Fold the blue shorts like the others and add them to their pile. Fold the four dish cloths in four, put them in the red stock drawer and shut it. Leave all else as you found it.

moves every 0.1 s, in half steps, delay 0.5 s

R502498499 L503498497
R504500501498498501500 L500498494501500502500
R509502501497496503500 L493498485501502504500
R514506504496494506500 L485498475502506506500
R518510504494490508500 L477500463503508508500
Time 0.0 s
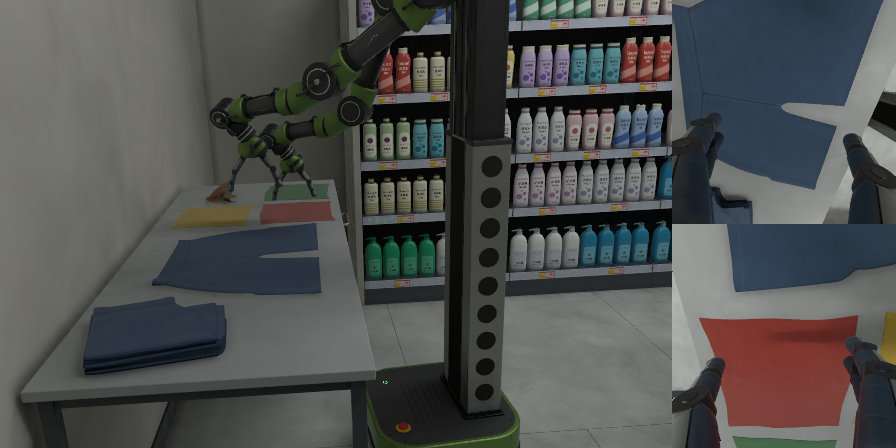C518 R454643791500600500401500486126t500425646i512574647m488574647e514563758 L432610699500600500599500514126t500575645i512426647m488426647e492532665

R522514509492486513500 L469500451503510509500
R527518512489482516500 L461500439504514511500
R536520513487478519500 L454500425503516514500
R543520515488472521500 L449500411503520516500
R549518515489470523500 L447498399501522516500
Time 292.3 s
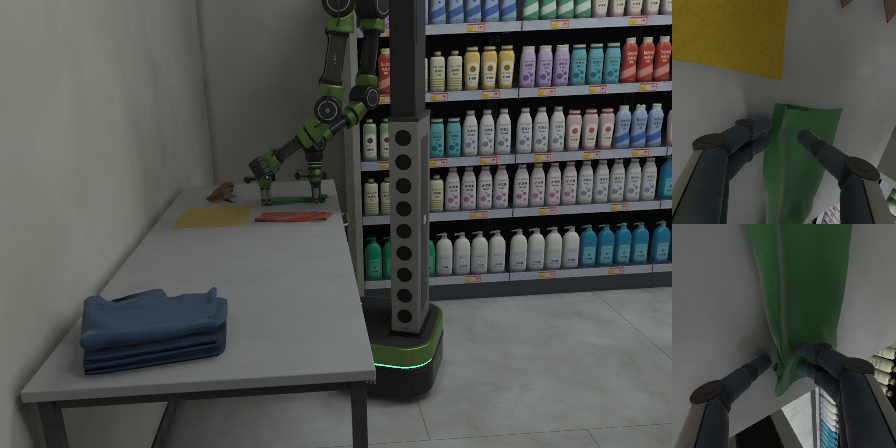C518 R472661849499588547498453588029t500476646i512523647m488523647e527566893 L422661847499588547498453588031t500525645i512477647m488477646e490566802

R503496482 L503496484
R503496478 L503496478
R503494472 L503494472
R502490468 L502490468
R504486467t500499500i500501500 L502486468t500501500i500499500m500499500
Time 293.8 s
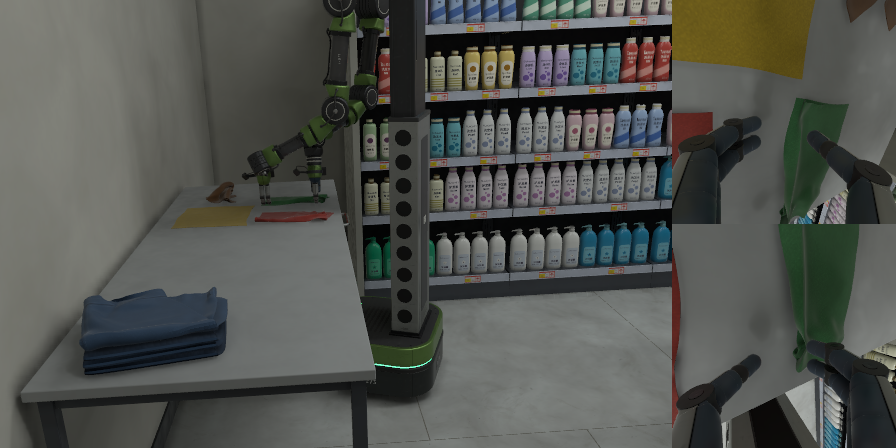C518 R472654838499591541497459591052t500465646i512534647m488534647e527565892 L422654837499591541497459591052t500535645i512466647m488466646e498567801

R491454511470500499500 L485452511470500499500
R490454514472500499500 L482452515471500501500
R491460516475500500500 L482458515475500500500
R491464516477500499500 L482464515477500501500
R494472513483500499500 L485470513483500499500
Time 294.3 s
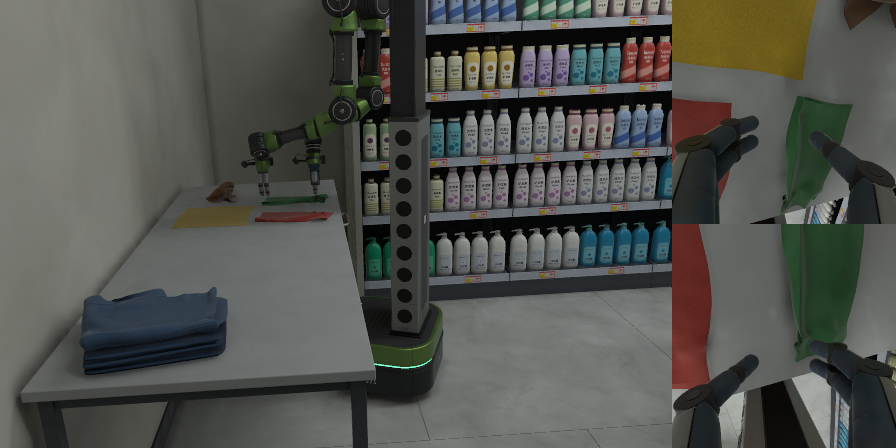C518 R472645838499598521497479598055t500463645i512535647m488535647e533567901 L421645837500598522497478598055t500537645i512464647m488465646e503567801

R495478510487500500500 L489478512487500500500
L494486506492500501500
R499494503496500501500
hold
L503498501
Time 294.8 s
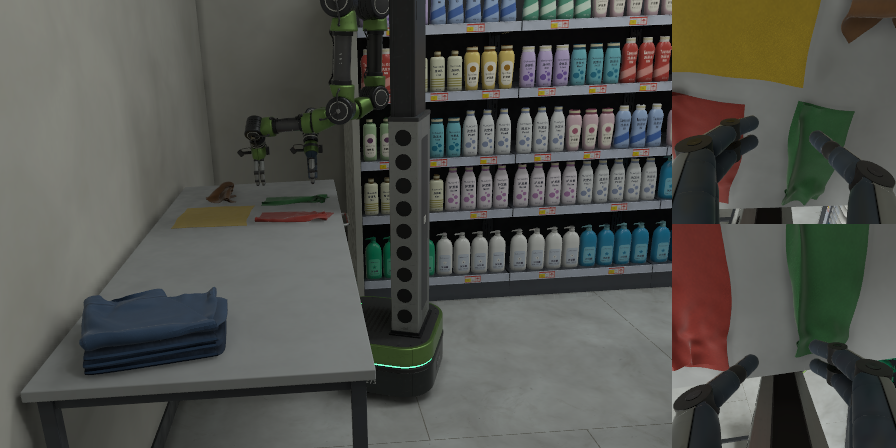C518 R469637841500600503497497600055t500463645i512535647m488535647e539567906 L417637839500600504497496600055t500537645i512464647m488465646e501567802

hold
hold
hold
B500501500
L502498499 B503509500
B508522500
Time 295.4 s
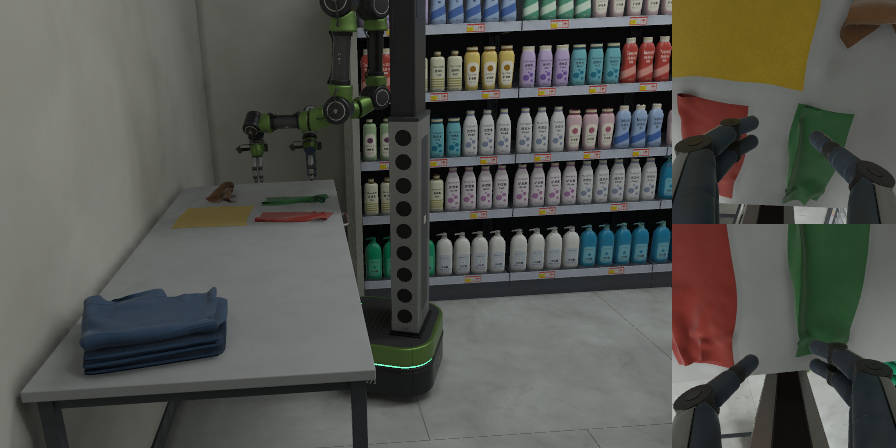C518 R469636841500600500497500600055t500463645i512535647m488535647e540567906 L416635840500600500497500600055t500537645i512464647m488465646e500567802

R499500496 B512536500
B515545500
B516548500
B514543500
B510532500
B506517500
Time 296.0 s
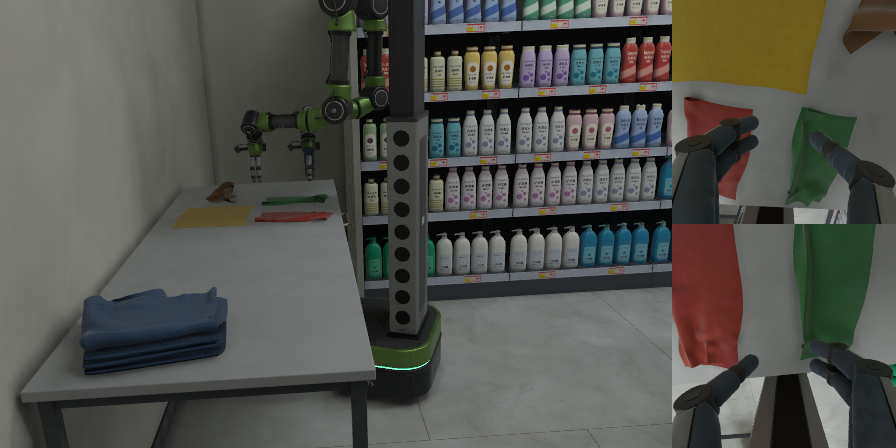C518 R464635836499600499497501600055t500463645i512536647m488535647e534567899 L412634834499600499497501600055t500537645i512464647m488465646e494567795

hold
hold
hold
hold
hold
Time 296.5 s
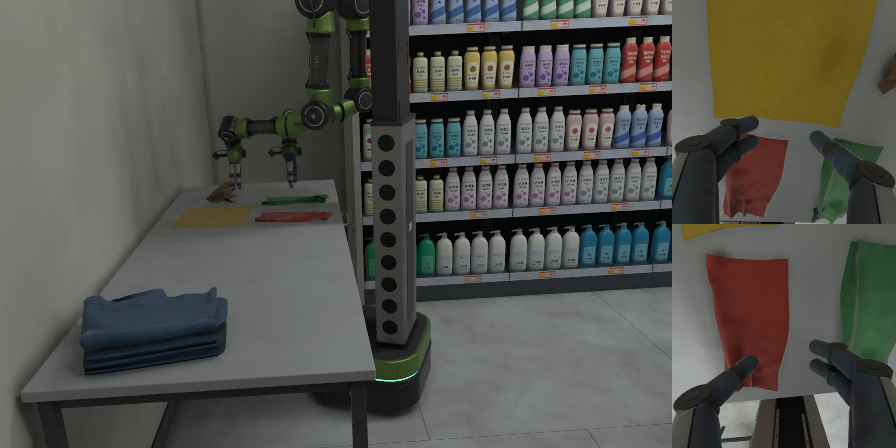C518 R450636816500600501497499600055t500463645i512535647m488535647e522567883 L397636814500600501497499600055t500537645i512464647m488465646e482567778

hold
hold
hold
hold
hold
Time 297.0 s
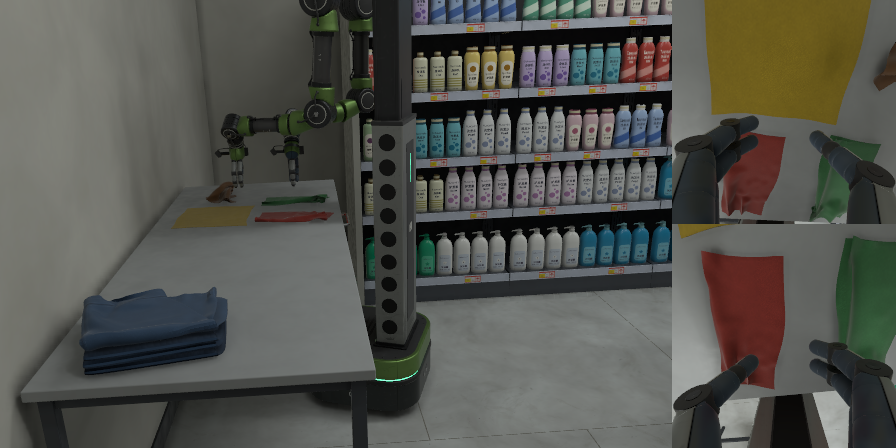C518 R451636819499600500497500600055t500463645i512536647m488535647e522567883 L399635817500600500497500600055t500537645i512464647m488465646e482567779

hold
hold
hold
R495498497 L495498497
R487494500 L487494500
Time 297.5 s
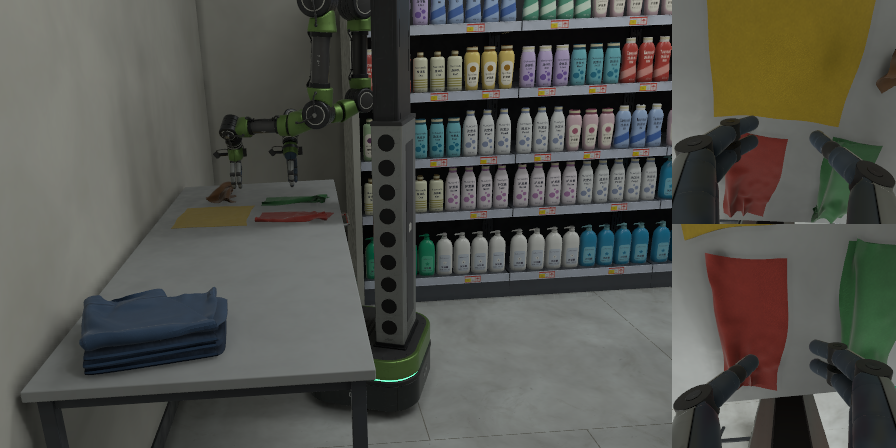C518 R451636818499600500497500600055t500463645i512536647m488535647e522567883 L398635817500600500497500600055t500537645i512464647m488465646e482567778

R477492499 L477490499
R466488499 L466488499
R453486497 L455486498
R442484496 L444484498
R431480496 L433480495
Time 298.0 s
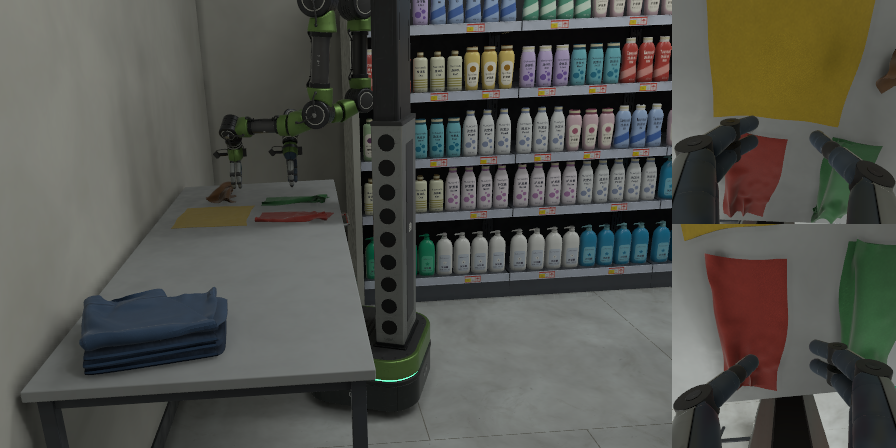C518 R450635818500600500497500600055t500463645i512536647m488535647e521567882 L397635816500600500497500600055t500537645i512464647m488465646e481567779

R422476494 L424478494
R416474494 L418476494
R414474495 L417474496
R414474495 L417474496
R414474495 L417474496
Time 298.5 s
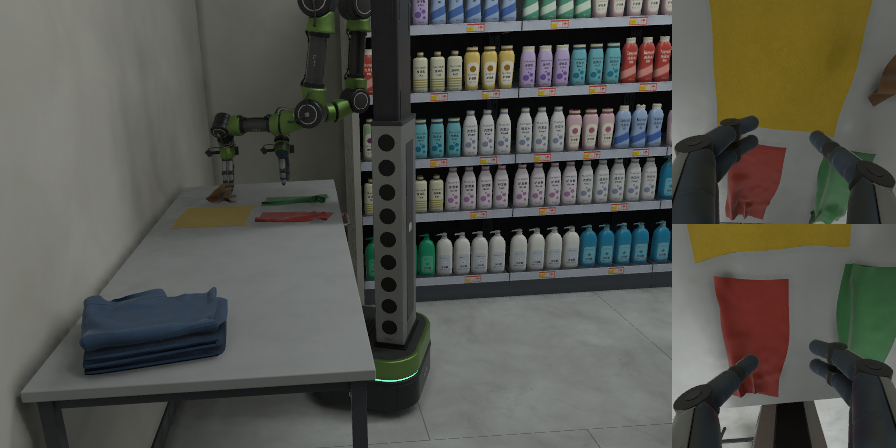C518 R440633817500600500497500600055t500463645i512536647m488535647e514567878 L388632816500600500497500600055t500537645i512464647m488465646e472566780

R414474495 L416474494
R416474494 L418474494
R420476495 L423476496
R429478496 L432478498
R440480497500500500500 L442480498
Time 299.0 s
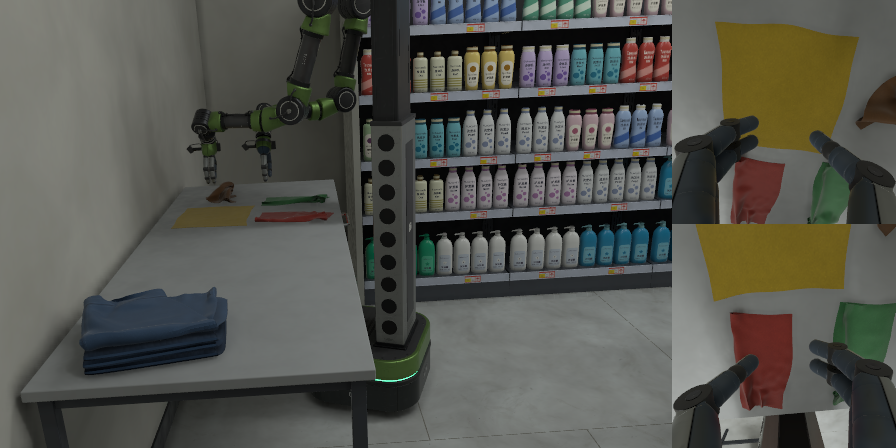C518 R422628816500600500497500600055t500463645i512536647m488535647e499564871 L370628814500600500497500600055t500537645i512464647m488465646e456562783

R451482498 L453482497
R464486499 L463486498
R475490500 L475490500
R485494501 L485492501
hold
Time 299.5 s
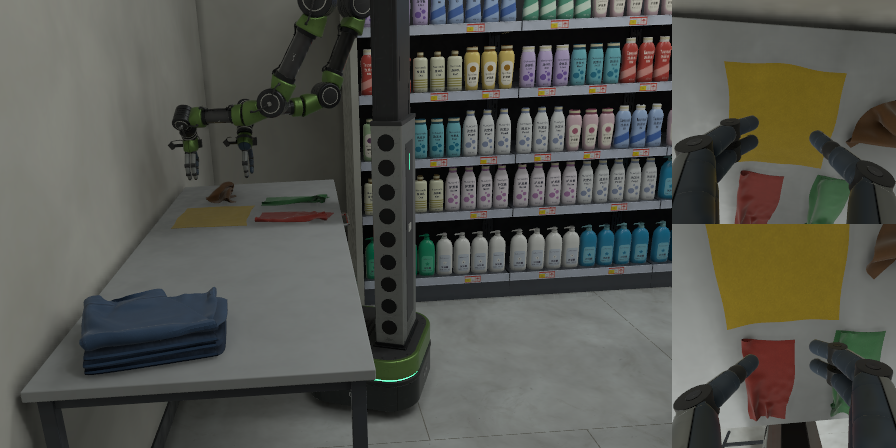C518 R406624814500600500497500600055t500463645i512536647m488535647e485558866 L354623813500600500497500600055t500537645i512464647m488465646e440555784

hold
R503498501
hold
hold
hold
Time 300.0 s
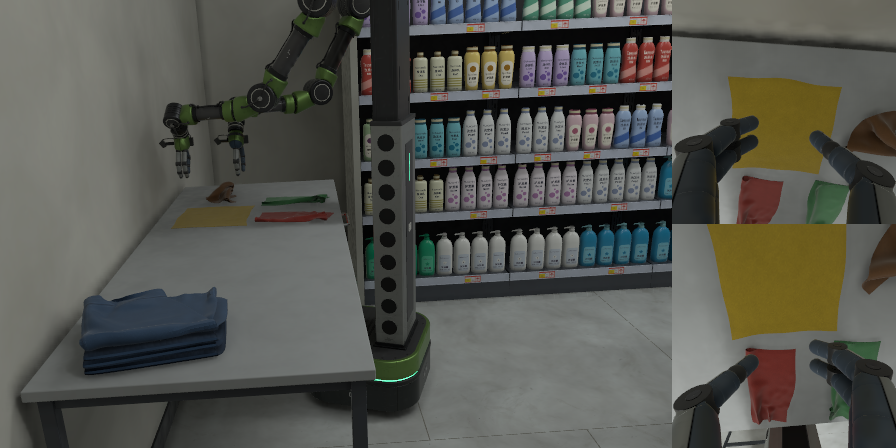C518 R400622814500600500497500600055t500463645i512536647m488535647e479555865 L348622813500600500497500600055t500537645i512464647m488465646e434551784

hold
R505498503 L505498503
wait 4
R503502501 L503502501
R503512501e496512499 L503512501e492510503
R503530501e496530499 L503530501e492526503
R503548501e496544499 L503548501e492542503
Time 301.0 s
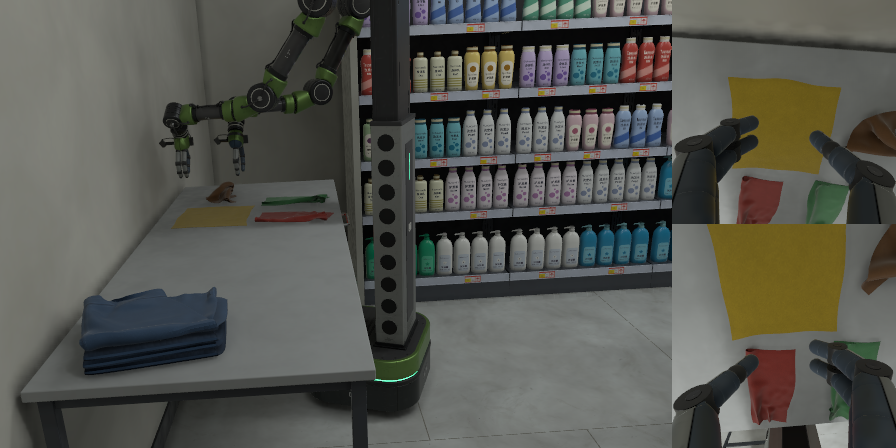C518 R400622814500600500497500600055t500463645i512536647m488535647e479555865 L349622813500600500497500600055t500537645i512464647m488465646e434551784

R503560501e496550499 L503558501e492548503
R503562501e496550499 L503560501500500500500e492548503
R503556501e496550499 L503556501e494548502
R503550501e497552499 L503550501e494550502
R503550501e497552499 L503550501e496552501
R503552501e497554499 L503550501e496552501
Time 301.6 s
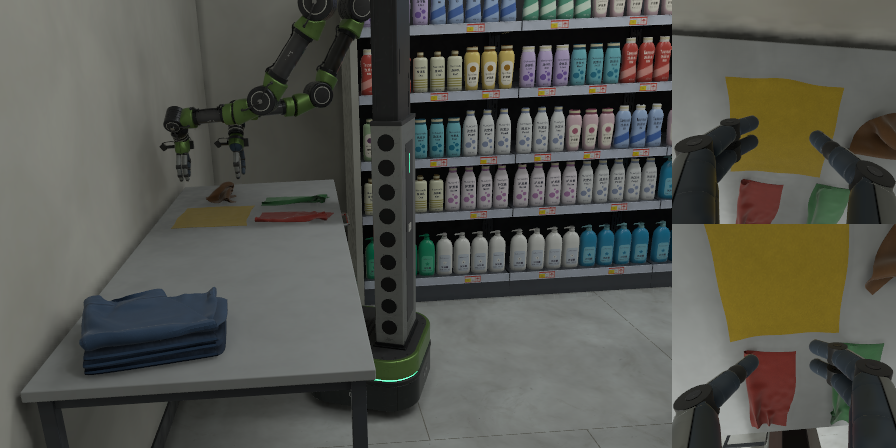C518 R400627814500600500497500600055t500463645i512536647m488535647e479561865 L349628813500600500497500600055t500537645i512464647m488465646e434557784

R503550501e497554499 L503548501e496552501
R503538501e498554501 L503538501e498552501
R503522501 L503522501
hold
hold
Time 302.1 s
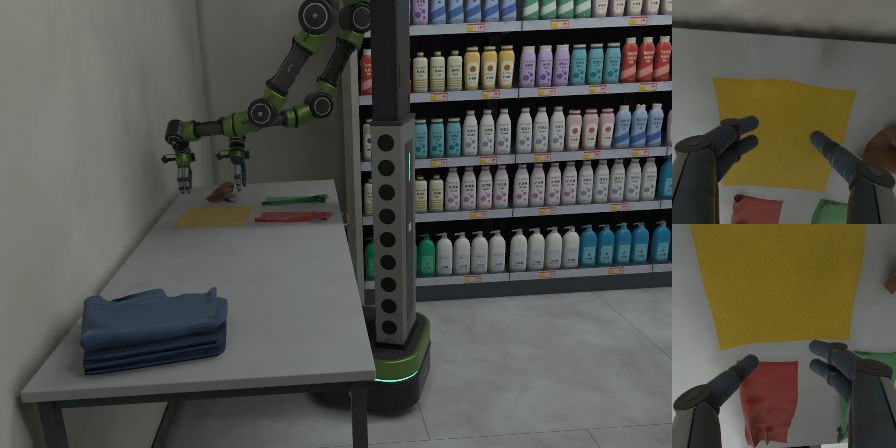C518 R400639814500600500497500600055t500463645i512536647m488535647e479572865 L349639813500600500497500600055t500537645i512464647m488465646e434568784

hold
R500506500 L503504501
R496510499500502500500 L498510501
R491520497 L492518501500502500500
R488528496 L489526499
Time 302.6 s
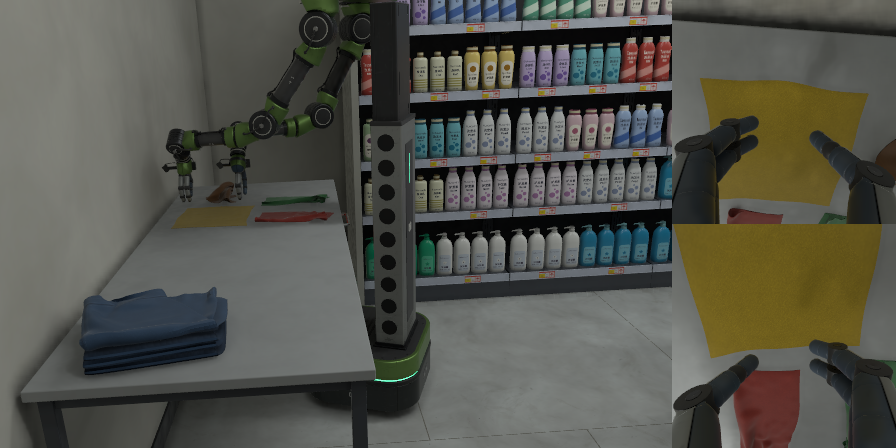C518 R400645814500600500497500600055t500463645i512536647m488535647e479579865 L348645813500600500497500600055t500537645i512464647m488465646e434575784

R488536496500502500500 L489536499
R488544496 L489544499498502501500
R493550498500502500500 L494550500
R497550499 L496550501
R500548500 L500546500500502500500
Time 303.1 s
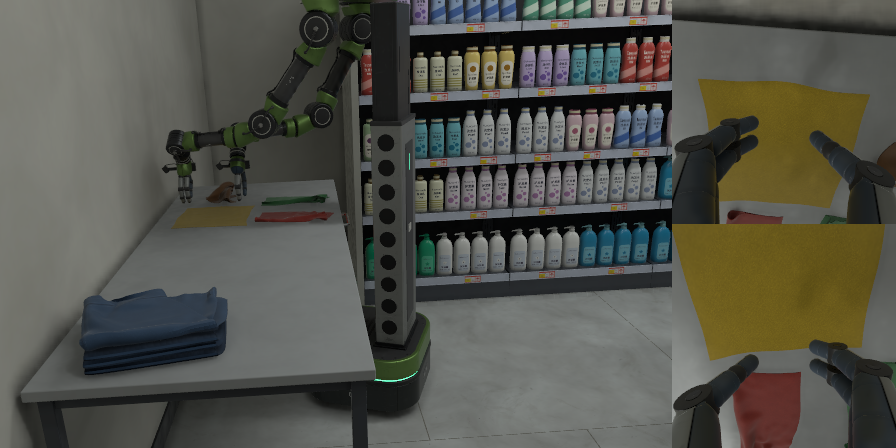C518 R399648814500600500498500600055t500463645i512536647m488535647e477578864 L348648813500600500498500600055t500537645i512464647m488465646e431573785

R503540501 L503540501
R503532501 L504530501
R504524501 L504522501
R503514501 L504512501
hold
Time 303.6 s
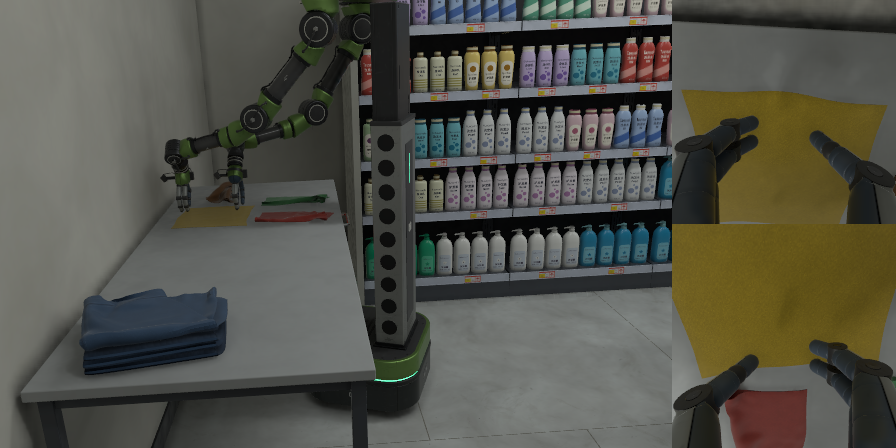C518 R397657813501600500499500600055t500463645i512536647m488535647e472575862 L345657813500600500499500600055t500537645i512464647m488465646e424567786

hold
L506496500
hold
hold
hold
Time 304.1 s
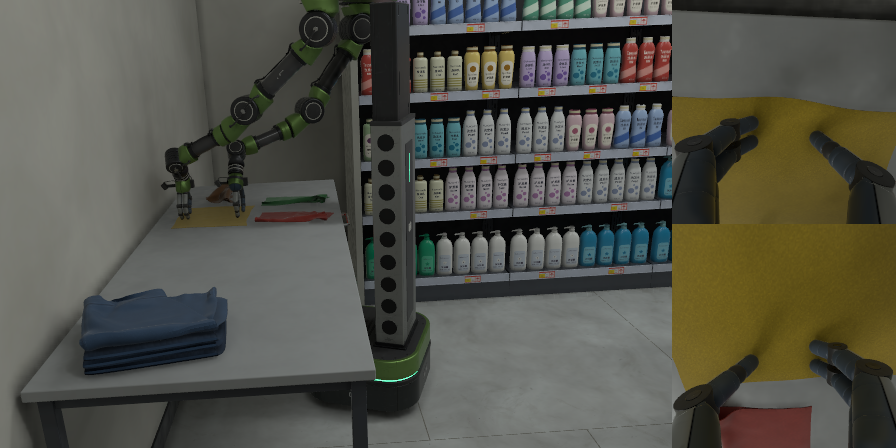C518 R396663813500600500499500600055t500463645i512536647m488535647e470573861 L345664813501600500500500600055t500537645i512464647m488465646e417560786

L504498501
R503502501 L504500501
R503504501 L504504501
R503506501 L506504500
R503506501
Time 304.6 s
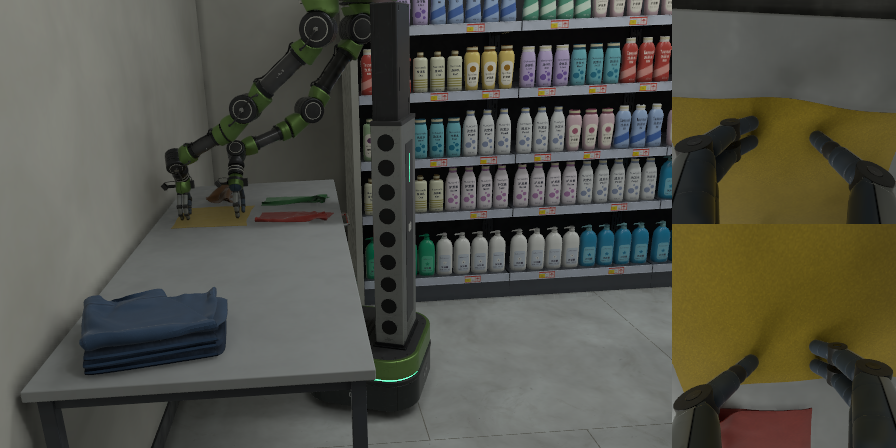C518 R396664813500600500499500600055t500463645i512536647m488535647e470573861 L345664813501600500500500600055t500537645i512464647m488465646e417561786

hold
R503506501 L506504500502500499500
hold
Lm500500501
L508502499i500500501
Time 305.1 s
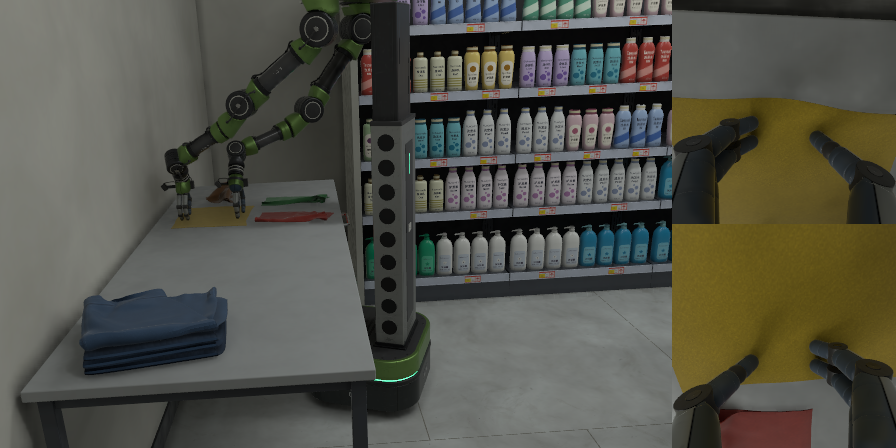C518 R396664813500600500499500600055t500463645i512536647m488536647e469572860 L345664813500600499499501600055t500537645i512465646m488465646e413555787

hold
hold
hold
Rt500499500
Li500499501
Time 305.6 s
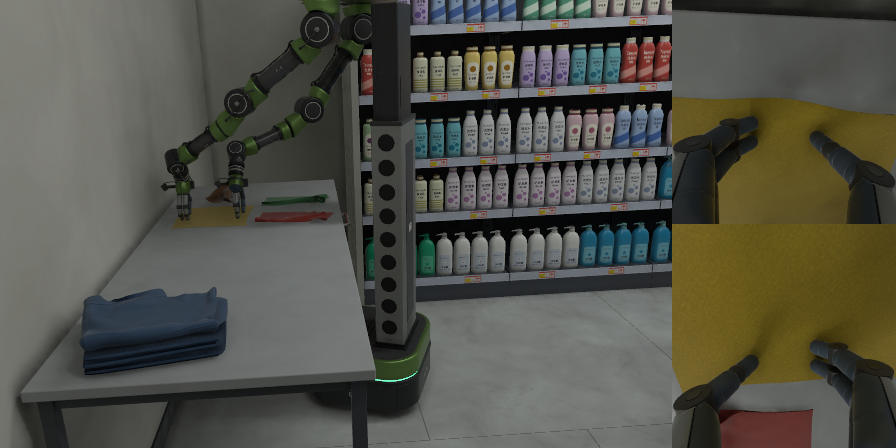C518 R396664813500600500499500600055t500464645i512536647m488536646e469572860 L345664813500600499499501600055t500537645i512464646m488464646e413555787

Ri500499500
hold
L509502501500500500500m500499500
R505504503500500500500 L507504502497500499500
Rt500499501m500500501
